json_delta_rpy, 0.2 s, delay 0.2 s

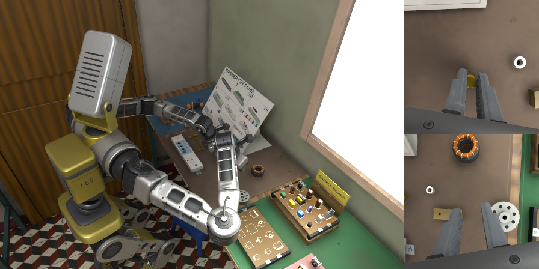R 428 -311 133, 43 0 -90, 0 -100 0, 25. L 498 -141 31, 32 -20 -93, -53 -85 0, 13. Base. Camera -186 -773 932, 51 57 -64, 74 -67 0

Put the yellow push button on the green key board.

{"left": {"position": {"x": -8.7, "y": 17.0, "z": 18.3}, "rotation": {"roll": 0.0, "pitch": 0.0, "yaw": 1.7}, "grip": 0.09}}
